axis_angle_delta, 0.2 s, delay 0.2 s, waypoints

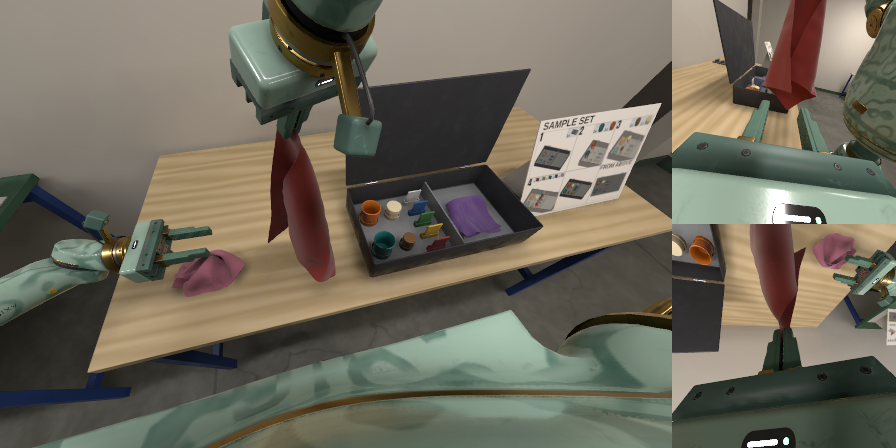R 389 -23 447, 50 23 -83, -42 91 0, 2. L 405 186 219, -3 -100 -3, -100 3 0, 40. Base. Head -14 55. Camera 122 -17 605, 56 -14 -82, -24 -97 0

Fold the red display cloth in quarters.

right position: 0.0 0.0 0.3; rotation: 0.07 -0.08 0.99 15.1; gripper: 0.0
left position: 0.0 0.0 0.0
base: 0.0 0.0 0.0
head: 0.2 0.0
